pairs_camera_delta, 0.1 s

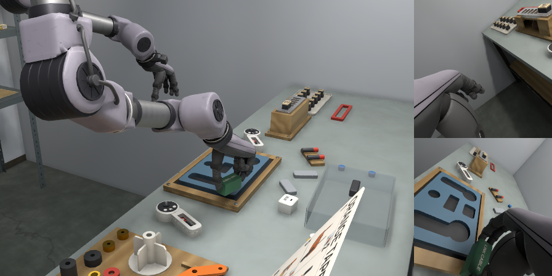R 52 95 1022, -1 92 40, 70 -28 66, 53, tips 15 12 124, 23 80 125, 5 80 125, -11 40 60, -27 38 55. L -135 -129 1384, -1 92 40, -47 35 -81, 96, tips 15 12 123, 26 -105 124, 5 -106 125, -16 -106 122, -40 -102 103. Base. Camera 569, 1 -92 -40

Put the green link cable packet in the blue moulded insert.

R: position x=-1 y=-25 z=+56 rotation rx=+0.1 ry=-5.5 rz=-2.4 grip=-15 thumb thumb_x=+1 thumb_y=+14 thumb_z=-2 index index_x=-1 index_y=-6 index_z=-1 middle middle_x=+0 middle_y=-8 middle_z=-2 ring ring_x=+0 ring_y=+1 ring_z=-2 little little_x=+0 little_y=+0 little_z=-1 | L: position x=+0 y=+0 z=+0 | base forward=+0 left=+0 turn_left=+0.0
